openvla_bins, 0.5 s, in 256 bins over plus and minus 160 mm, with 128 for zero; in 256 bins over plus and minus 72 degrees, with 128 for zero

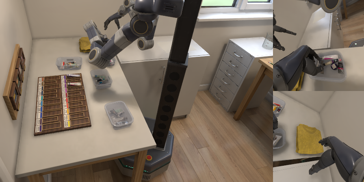R -181 -469 1595, -9 78 62, -97 -21 13, 96, tips 15 -12 123, 21 106 124, 4 106 125, -13 107 122, -28 104 102. L -218 -272 1470, -9 78 63, -63 44 -64, 10, tips 15 -29 124, 15 -65 126, 6 -43 74, -10 -40 66, -21 -39 60. Base. Camera 804, 9 -77 -63

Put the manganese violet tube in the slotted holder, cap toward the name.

128 128 128 128 128 128 255 128 128 128 128 128 128 128 128 128 128 128 128 128 128 128 128 134 134 121 135 122 25 128 127 128 128 128 128 128 128 128 128 128 128 128 128 128 128 128 128
